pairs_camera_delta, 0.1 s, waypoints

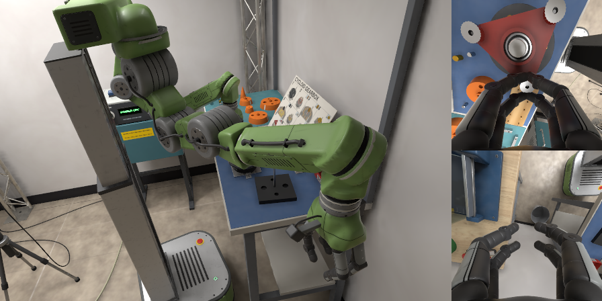R 192 206 519, 10 82 56, -38 -48 79, 25, tips 18 -20 146, 18 21 146, -18 21 146, -18 -20 147. L 35 -49 1213, 10 83 56, -90 31 -30, 0, tips 19 4 147, 18 -4 146, -18 -3 145, -18 4 145. Base. Camera 759, -11 -82 -56

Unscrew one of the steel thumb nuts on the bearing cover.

R: position x=-1 y=+0 z=+0 rotation rx=+0.0 ry=+0.0 rz=-0.1 thumb thumb_x=+0 thumb_y=+0 thumb_z=+0 index index_x=+0 index_y=+0 index_z=+0 middle middle_x=+0 middle_y=+0 middle_z=+0 ring ring_x=+0 ring_y=+0 ring_z=+0 | L: position x=-1 y=+0 z=+1 rotation rx=+0.3 ry=+2.4 rz=+1.7 thumb thumb_x=-1 thumb_y=-4 thumb_z=-3 index index_x=+0 index_y=+6 index_z=-3 middle middle_x=+0 middle_y=+5 middle_z=-3 ring ring_x=+0 ring_y=-5 ring_z=-2 | base forward=+0 left=+0 turn_left=+0.0
